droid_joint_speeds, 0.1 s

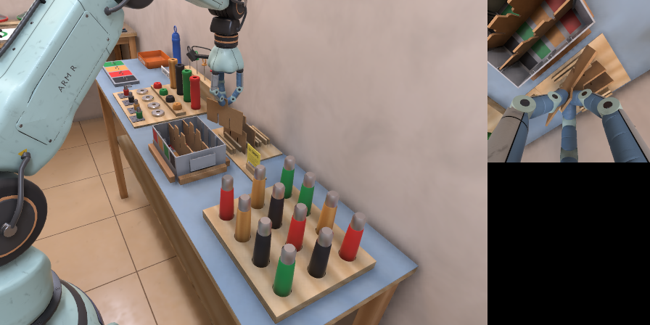R joints -10 33 67 -1 69 12, 575 103 134, 0 1 -100, 100 -3 0, 0, tips 0 -9 146, 5 4 146, -6 4 145. Torso joints 200. Base. Camera -93 -438 518, 68 47 -57, 60 -80 5

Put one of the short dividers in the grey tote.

[-0.06, -0.08, -0.09, -0.01, 0.20, -0.63, 0.91, 0.000, 0.000, 0.000, 0.000, 0.000, 0.000, 0.000, 0.000, 0.000, 0.000, 0.000, 0.000, 0.00]
